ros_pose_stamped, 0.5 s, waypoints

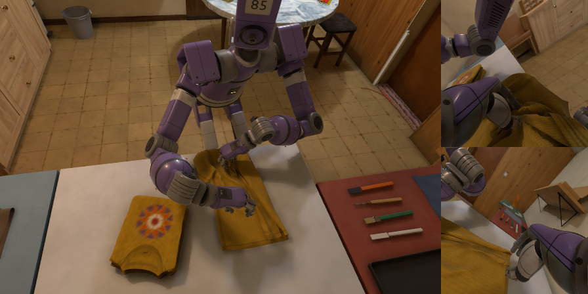R 571 -237 941, 17 28 -95, 28 91 32, 33, tips 15 23 124, 21 70 126, 4 71 125, -12 70 122. L 322 -148 820, -3 1 -100, 19 98 0, 14, tips 15 -31 125, 21 -60 126, 4 -60 125, -13 -58 122. Base. Camera 856 -467 1695, -55 28 -79, 40 92 5
right_pose: {position: {x: 0.5706, y: -0.2373, z: 0.9408}, orientation: {x: 0.151, y: 0.975, z: 0.153, w: 0.062}}
right_gripper: {position: 0.0327}
right_thumb: {thumb_x: 0.0148, thumb_y: 0.0228, thumb_z: 0.1245}
right_index: {index_x: 0.0210, index_y: 0.0703, index_z: 0.1256}
right_middle: {middle_x: 0.0039, middle_y: 0.0706, middle_z: 0.1252}
right_ring: {ring_x: -0.0123, ring_y: 0.0705, ring_z: 0.1220}
left_pose: {position: {x: 0.3216, y: -0.1480, z: 0.8195}, orientation: {x: -0.095, y: -0.995, z: -0.004, w: 0.017}}
left_gripper: {position: 0.0139}
left_thumb: {thumb_x: 0.0150, thumb_y: -0.0308, thumb_z: 0.1249}
left_index: {index_x: 0.0214, index_y: -0.0598, index_z: 0.1260}
left_middle: {middle_x: 0.0035, middle_y: -0.0597, middle_z: 0.1252}
left_ring: {ring_x: -0.0127, ring_y: -0.0576, ring_z: 0.1221}
base: {forward: 0.0000, left: 0.0000, turn_left: 0.000}

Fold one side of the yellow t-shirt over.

right_pose: {position: {x: 0.5707, y: -0.2374, z: 0.9407}, orientation: {x: 0.151, y: 0.975, z: 0.153, w: 0.062}}
right_gripper: {position: 0.0326}
right_thumb: {thumb_x: 0.0149, thumb_y: 0.0226, thumb_z: 0.1244}
right_index: {index_x: 0.0211, index_y: 0.0703, index_z: 0.1256}
right_ring: {ring_x: -0.0123, ring_y: 0.0705, ring_z: 0.1219}
left_pose: {position: {x: 0.3217, y: -0.1480, z: 0.8184}, orientation: {x: -0.095, y: -0.995, z: -0.004, w: 0.017}}
left_gripper: {position: 0.0000}
left_thumb: {thumb_x: 0.0150, thumb_y: -0.0401, thumb_z: 0.1243}
left_index: {index_x: 0.0206, index_y: -0.0495, index_z: 0.1255}
left_middle: {middle_x: 0.0040, middle_y: -0.0500, middle_z: 0.1256}
left_ring: {ring_x: -0.0127, ring_y: -0.0471, ring_z: 0.1221}
base: {forward: 0.0001, left: 0.0000, turn_left: 0.000}
